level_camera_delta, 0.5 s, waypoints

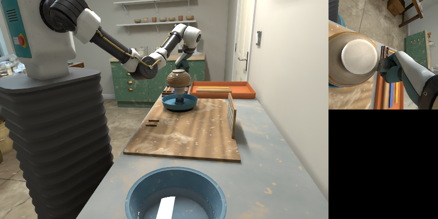R 112 244 1136, 32 94 8, -74 20 64, 0, tips 16 47 120, 23 59 125, 4 57 124, -12 53 121, -27 55 109. Base. Camera 412, -2 36 93, 100 5 0

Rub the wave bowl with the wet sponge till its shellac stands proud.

R537547468484521515500t503518491i498483493m500493497r500500500 B500500500
